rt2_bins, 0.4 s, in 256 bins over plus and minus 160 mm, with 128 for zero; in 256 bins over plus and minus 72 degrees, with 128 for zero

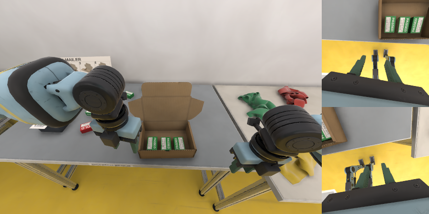R 331 -253 132, 0 0 -100, 0 -100 0, 35. L 374 110 194, 0 0 -100, -22 -98 0, 55. Base. Head 0 42. Camera 196 2 517, 75 0 -67, 0 -100 0

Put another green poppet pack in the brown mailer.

0 128 128 128 128 128 128 175 128 128 128 128 128 128 129 166 98 127 128 128
